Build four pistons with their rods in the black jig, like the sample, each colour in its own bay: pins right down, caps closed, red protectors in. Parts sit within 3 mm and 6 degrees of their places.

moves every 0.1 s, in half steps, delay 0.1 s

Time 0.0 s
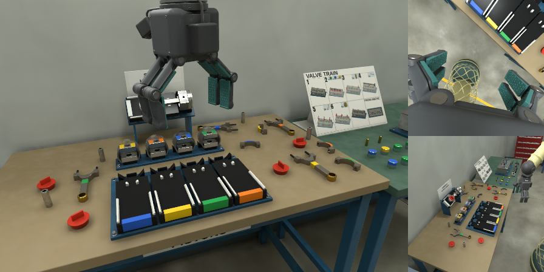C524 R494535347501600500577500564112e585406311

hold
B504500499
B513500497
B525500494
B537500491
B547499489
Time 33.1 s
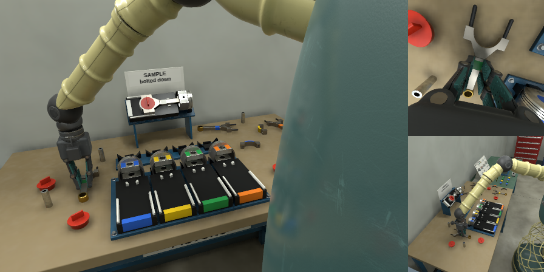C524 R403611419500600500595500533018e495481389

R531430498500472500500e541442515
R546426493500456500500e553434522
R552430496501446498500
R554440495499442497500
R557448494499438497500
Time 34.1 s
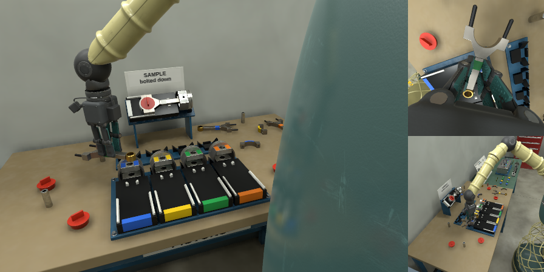C524 R431584417500600501524499597018e525454402

R566486493498432499500
R566490493500432500500
R565494495501432498500e569502538
R565496495501432498500
R566500493500432500500
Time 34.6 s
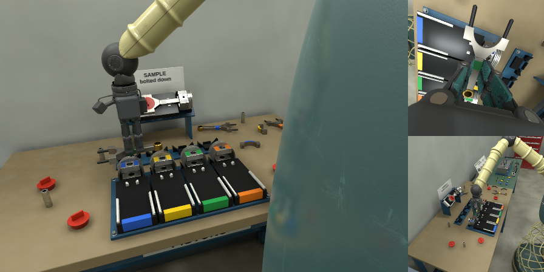C524 R450581416500600500453500588018e548452415

R566502493500432500500
R566502493500432500500e570516534
R566504493499432497500e572518535
R570508495499434497500e570518529
R570508495500436500500e572516526
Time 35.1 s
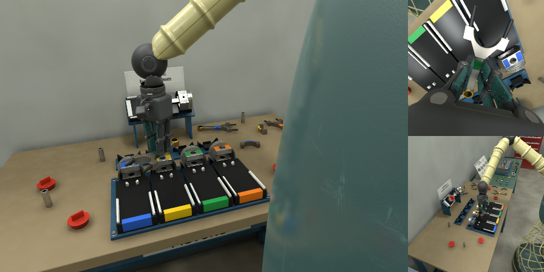C524 R467582415500600500411500546018e564454422

R570510493500436500500e572518524
R573514492500438500500e569520521
R575524492500442500500e568520518
R572532493498446499500e561526519
R559544494499456497500e542532520
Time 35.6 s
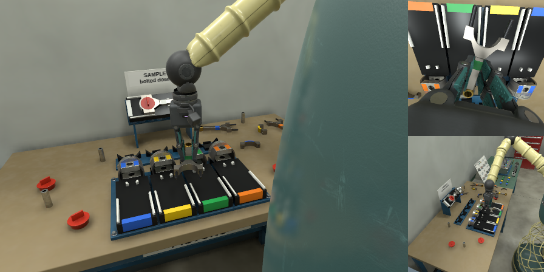C524 R489589413499600500401499483018e587461429

R544552494501468498500e521532517
R521540496500484500500e504522510
R505522498e498512506
R501508498
R501500498500500500500
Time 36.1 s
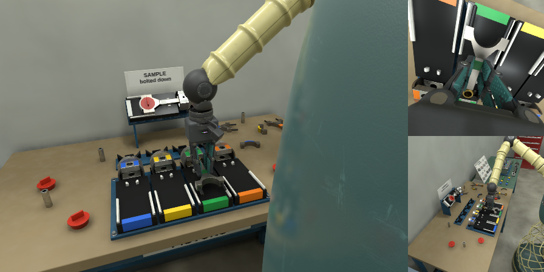C524 R495598413500600500405500469018e589466432

hold
hold
hold
R497508501499500497500
R497518503497498497500
R497516503
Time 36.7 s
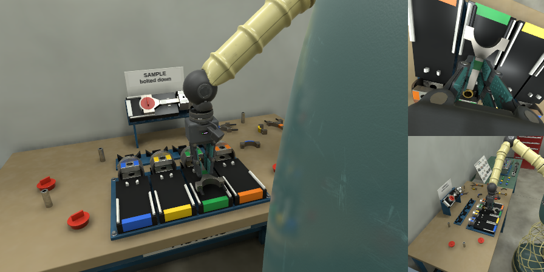C524 R495599413500600500405500469018e588466432

R498508504498500499500
R496502509
R494498515
R493498523
R490498528
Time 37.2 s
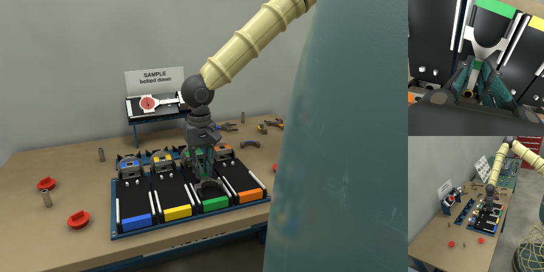C524 R494602416501600499405501468018e587469433

R491498527
R493498523e502512505
R496498516
R498500504500500500517
hold
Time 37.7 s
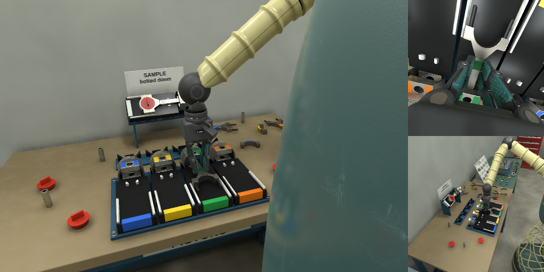C524 R492602422502600498405501468019e587471434

hold
R500500500
hold
hold
hold
R499474502
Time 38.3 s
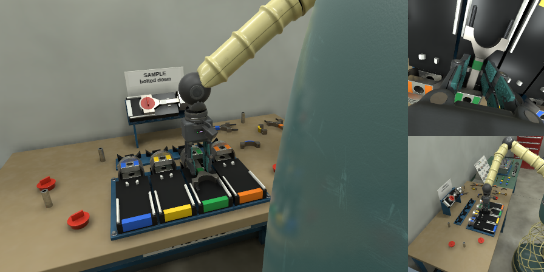C524 R492602422502600498405501468036e587471434

R502448512500506500500
R506444537500526500500e532478490
R510454565500544500508e535488493
R510464578500556500500e529488493
R510470578500564500500e520486493
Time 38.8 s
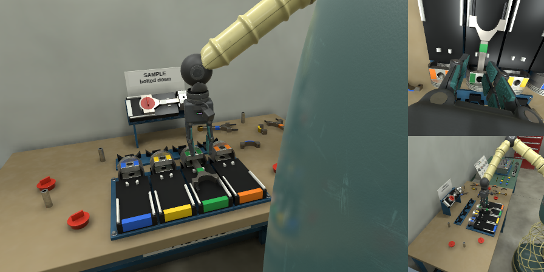C524 R494590432501600498400501492044e594466432

R509474571500568500500e512484492
R508474568502568501500e506484492
R510478569503568499500e501486492
R510482569501570498500e496486494
R510486569500570500500e492488494
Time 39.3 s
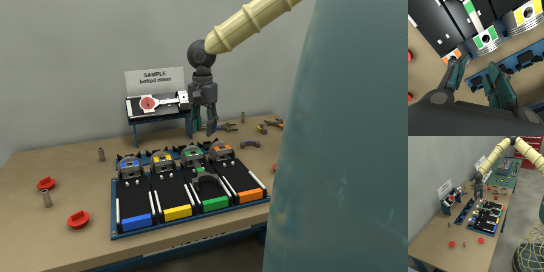C524 R497583454500600498420501560044e597462430

R509488571502570501500e490488494
R511492572503568499500e486494496
R509494576503566499500e482500501
R510502580501564498500
R512508585501558498500
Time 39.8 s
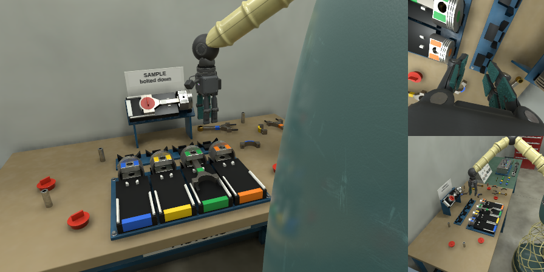C524 R499581473500600499468501595044e594461430

R514516595502542501500
R517524603502526501500
R517536609e479564528
R514544610e476576531
R515550608e472580530
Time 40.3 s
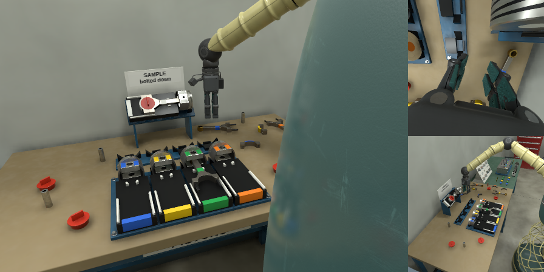C524 R503588501500600499496501600044e588472435

R514548606e465582526
R513548592e465580522
R511544576e467572517
R507534546e476548510
R501520518e490524504
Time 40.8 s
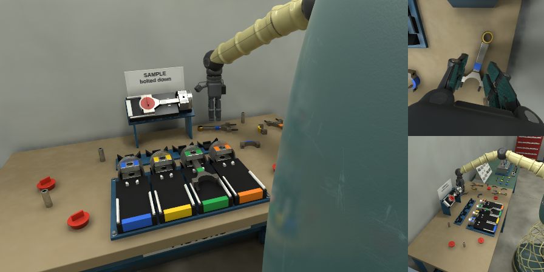C524 R506602527500600498496502600044e577496442

R498508504
R498500499503500499500
R499500497
hold
hold
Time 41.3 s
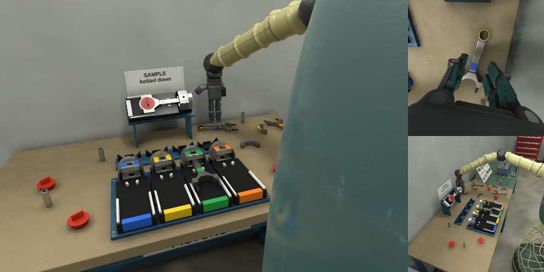C524 R506603528500600500496500600044e576497442

hold
R499524497
R497548497
R497548497
R498528499
R501510498
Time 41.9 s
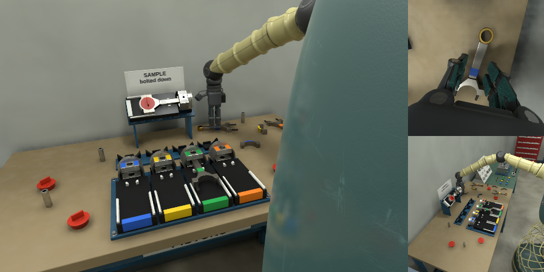C524 R506611527500600500496500600044e575502442

hold
hold
R500500500500500500466
hold
hold
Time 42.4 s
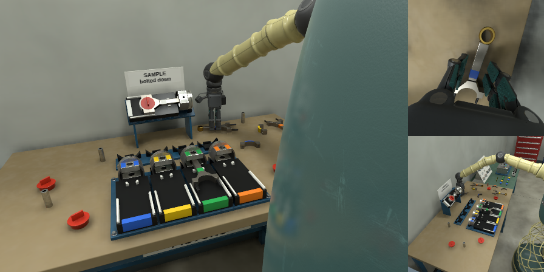C524 R506612527500600500496500600043e575502442

hold
hold
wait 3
R500480496
R499462487
R497452455
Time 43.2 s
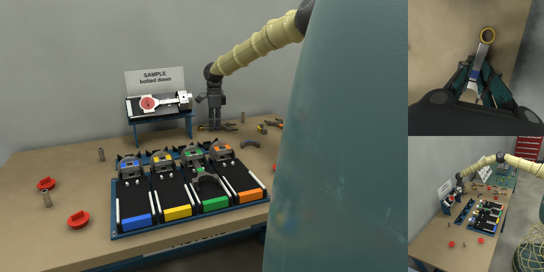C524 R506610527500600500496500600018e576499442

R493452423e540428488
R490454405
R491460397
R492464395
R490464394e525434476
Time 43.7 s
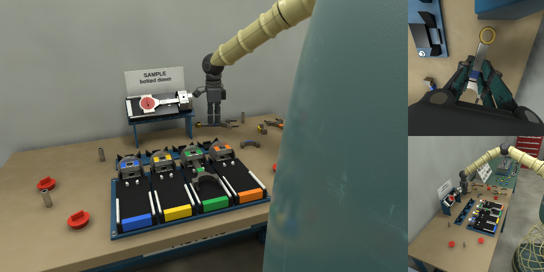C524 R505599504500600501496499600018e586477437

R490464394e523440475
R491466392
R490466394
R490466394
R488468395498504499500e502446470
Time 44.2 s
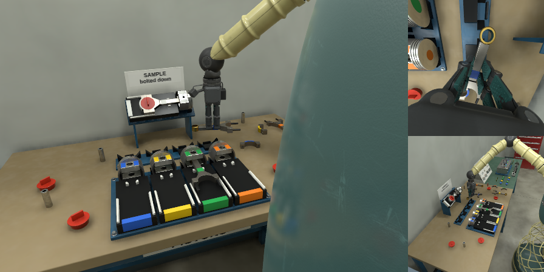C524 R503591478500600501496499600018e590463431

R485470396498512499500e495448470
R483470397498520499500e484446465
R477472399498526499500
R474474402498532499500
R472476406498538499500
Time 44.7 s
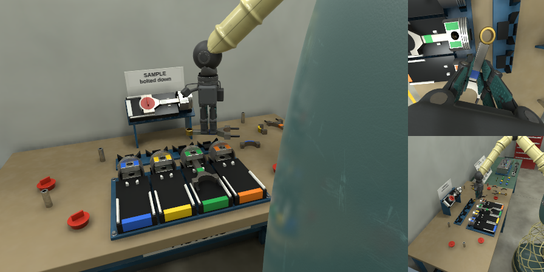C524 R499583447500600500513500599018e585444418

R469480409498540499500e448448454
R464482411498540499500e440454451
R456486414498542499500e431458447
R447488419500544500500e423464446
R440494425500544500500
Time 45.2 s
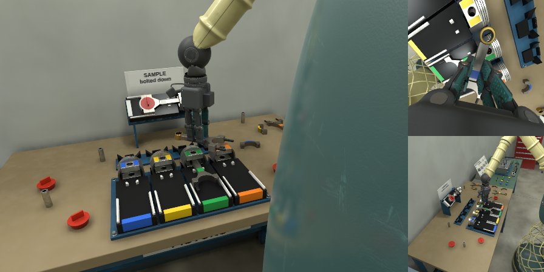C524 R489579423500600500550500586018e567431404

R434500431498544499500
R425508442498544499500
R418512452500542500500e409506459
R413518459499540502500e411516465
R414524462499538502500e408520461
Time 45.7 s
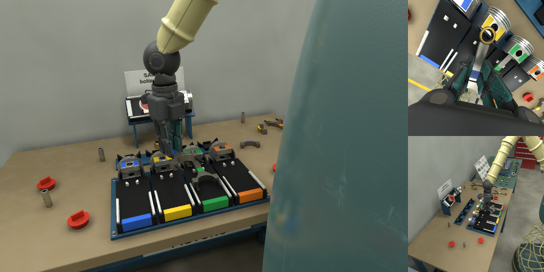C524 R472580408501600500579499561018e547429392

R416532462499534502500
R420542464500530500500
R438552472500524500500
R458554482499516502500
R482540492
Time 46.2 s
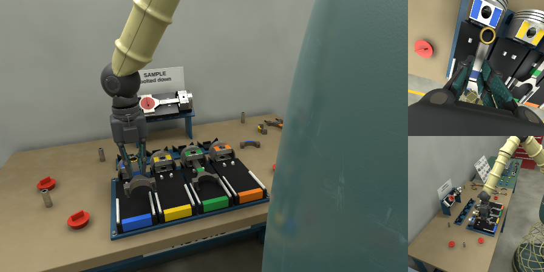C524 R451591398501600500594499534018e522437382

R496524498
R500510500
hold
R500498500
hold
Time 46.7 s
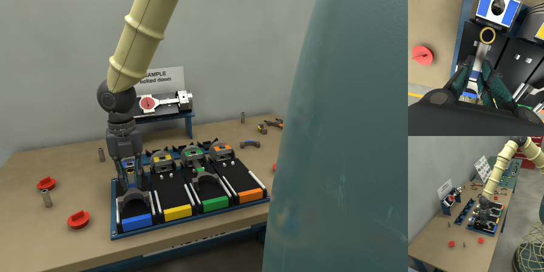C524 R448598397500600500595500532018e517442382

hold
hold
R500510500
R501522503499502497500
R498520504
